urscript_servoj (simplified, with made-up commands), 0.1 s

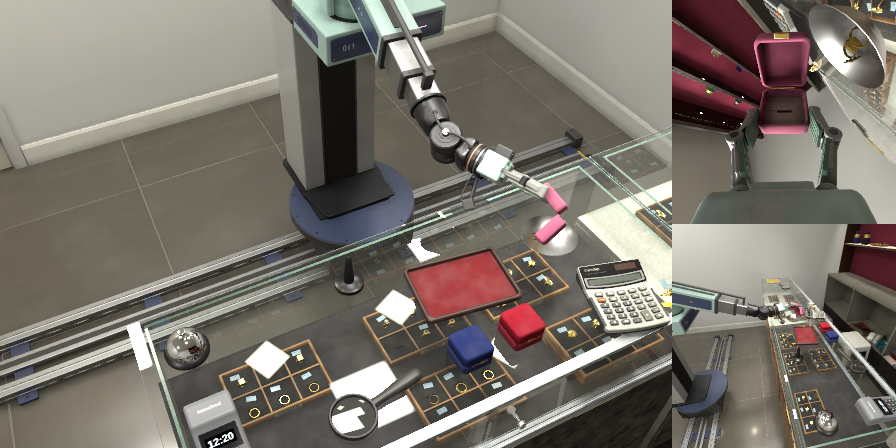R joints 6 74 83 44 -76 34 22, 812 46 119, 89 46 -10, -37 57 -73, 61. Torso joints 615. Camera 1544 -715 1049, -64 27 -71, 42 91 -3
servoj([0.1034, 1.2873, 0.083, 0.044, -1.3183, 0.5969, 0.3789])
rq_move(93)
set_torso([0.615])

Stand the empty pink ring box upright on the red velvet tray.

servoj([0.1009, 1.3206, 0.081, 0.043, -1.5125, 0.5673, 0.1803])
rq_move(119)
